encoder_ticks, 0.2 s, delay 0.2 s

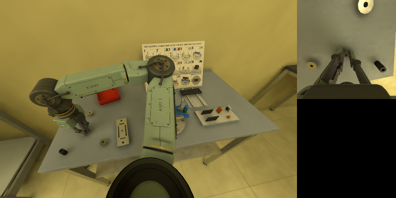R joints 10 108 -83 122 -71 86 28, 464 319 871, 0 0 -100, -99 11 0, 16. Torso joints 597. Base. Head 2 45. Camera 237 2 1328, 70 2 -71, 3 -100 0
2166,3273,1101,3435,1236,3029,2371,16,597,0,0,2048,2068,2565

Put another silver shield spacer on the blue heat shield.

2234,3298,1171,3450,1292,3063,2363,13,597,0,0,2048,2068,2565
